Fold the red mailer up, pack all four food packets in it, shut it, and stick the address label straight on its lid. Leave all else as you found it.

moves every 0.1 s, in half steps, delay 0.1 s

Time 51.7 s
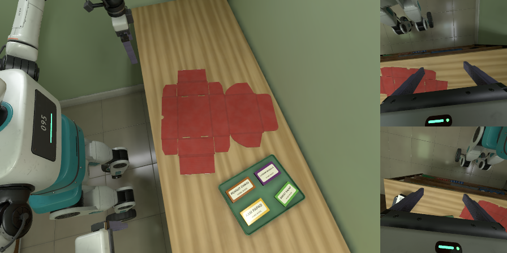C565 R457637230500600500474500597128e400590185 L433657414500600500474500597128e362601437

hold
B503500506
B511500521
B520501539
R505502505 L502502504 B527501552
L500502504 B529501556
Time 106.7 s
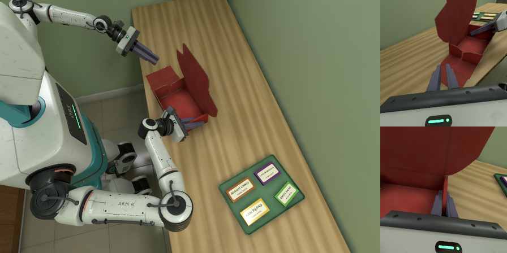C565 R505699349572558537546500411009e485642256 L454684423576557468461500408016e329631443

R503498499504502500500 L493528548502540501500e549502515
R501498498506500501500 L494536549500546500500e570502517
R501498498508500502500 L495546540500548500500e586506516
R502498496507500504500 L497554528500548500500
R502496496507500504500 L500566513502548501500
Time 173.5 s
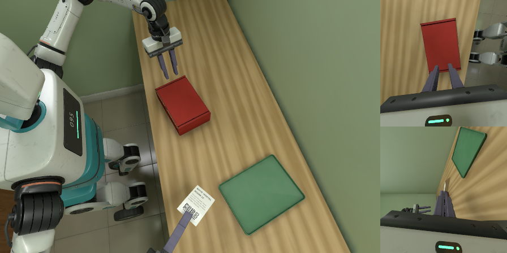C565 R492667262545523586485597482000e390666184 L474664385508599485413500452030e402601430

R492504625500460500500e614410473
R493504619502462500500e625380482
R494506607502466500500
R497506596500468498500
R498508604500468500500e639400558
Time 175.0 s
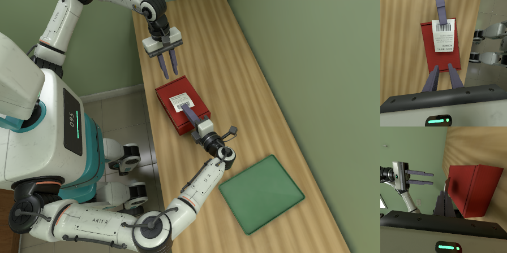C565 R487671357445521581508598481000e474634251 L474664385508599485413500452030e402601430

R498500548502488498500e500518580
hold
R504500498500502500500
hold
hold
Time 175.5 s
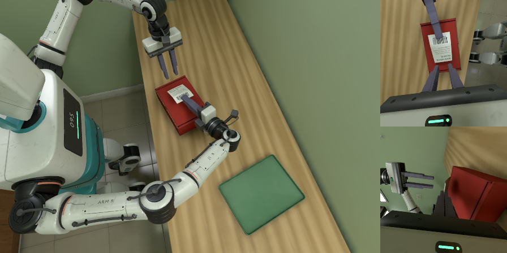C565 R487671363441520578510598482000e474636261 L474664385508599485412500452030e402601430

R502518500 L505518492504500504500
R506534498 L511534481511500507500
R507540491 L514542477515500507500
R509538487 L514542479515500507500
R507532487 L512542479513500507500
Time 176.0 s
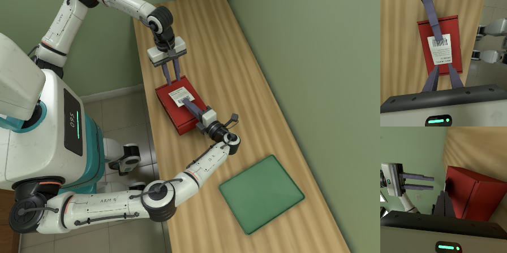C565 R488679362441520578510598482000e474641262 L477672381503600494412500452030e411601423

R505526492 L513542481513500507500
R504514496 L509550485
R500506498 L503556492e515512493
L500550500
L500536500
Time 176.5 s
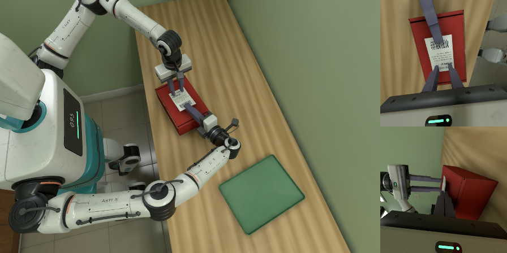C565 R489682360441520578510598482000e473644263 L479685378500600500412500452030e417604419

L500518500
R500500500500500500511 L498514500
R500498500
R504494496
R522492474
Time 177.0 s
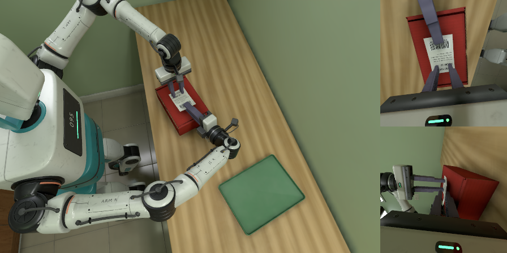C565 R489682360441520578510598482011e474643262 L479686378501600500412501452030e417604419

R538488451498500500529 L500508498
R535470437 L505492490
R523454432498500500500 L510476479
R515438433 L521478462
R509438439e498458454 L525496454e516500479
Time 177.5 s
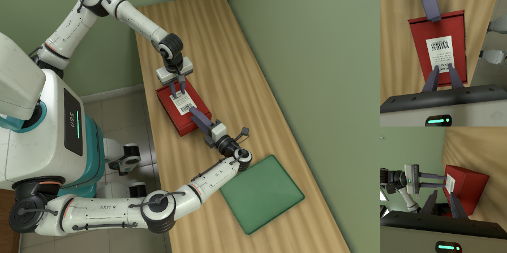C565 R496672344441521578510598481040e474638252 L481683373500600500412500452030e420603415

R505462463 L518518469e528508472
L509530489
L502522498
R500500502 L500508500
L505492492
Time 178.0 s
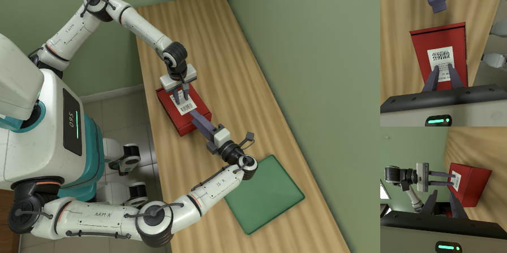C565 R496667340441521578510598481040e474634249 L484686369501600500412501452030e424604412

L511476481
L519478464
L525496454
L517520467
L507530487
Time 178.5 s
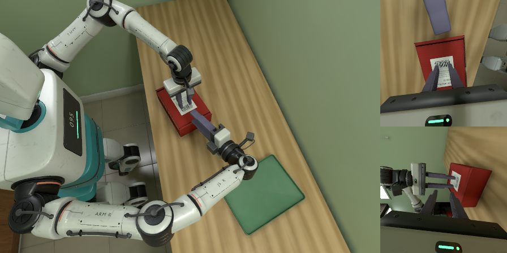C565 R496667339441521578510598482040e474634249 L488685360500600500412500452030e428605404

L500522500
hold
hold
hold
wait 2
R502500502
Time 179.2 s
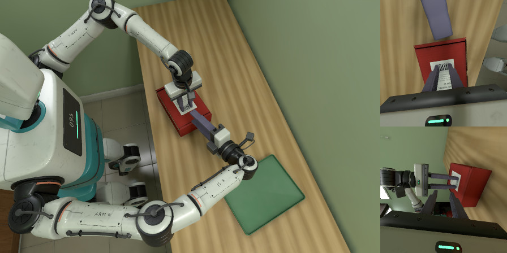C565 R496667340441521578510598482040e474634249 L488686360501600500413501452030e429606404

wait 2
R502502500
hold
L500490502496500500520
L498452502492500499500
L491422515490500495500
